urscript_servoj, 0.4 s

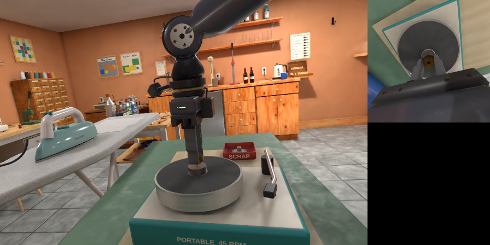R joints -28 53 65 0 62 -165, 552 258 149, 0 0 -100, 23 -97 1, 28. Torso joints 538. Base. Camera 350 627 303, 50 -84 -20, -86 -49 -12
servoj([-0.4834, 0.9194, 1.1406, -0.0054, 1.0800, -2.8863])
rq_move(189)
set_torso([0.538])
set_base([0.000, 0.000, 0.0000])

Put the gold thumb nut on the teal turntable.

servoj([-0.4848, 0.9264, 1.1429, -0.0038, 1.0746, -2.8859])
rq_move(254)
set_base([0.000, 0.000, 0.0001])
